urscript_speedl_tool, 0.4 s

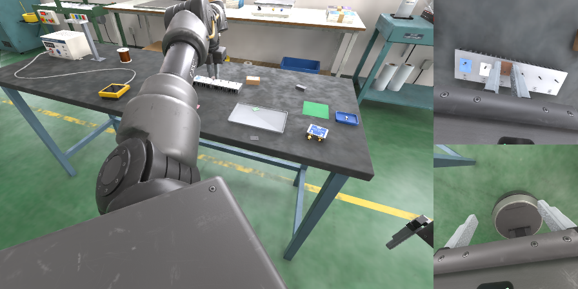R 362 398 103, 0 100 0, 40 0 -92, 110. L -13 375 859, 8 98 17, 92 0 -39, 19. Camera 1219, 0 67 74, 100 0 0

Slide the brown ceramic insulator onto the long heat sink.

speedl(in_tool([0.000, 0.000, 0.000, 0.00, 0.00, 0.00]), a=5) # right
rq_move(0) # right
speedl(in_tool([-0.004, 0.001, 0.019, 0.00, 0.00, 0.00]), a=5) # left
rq_move(233) # left
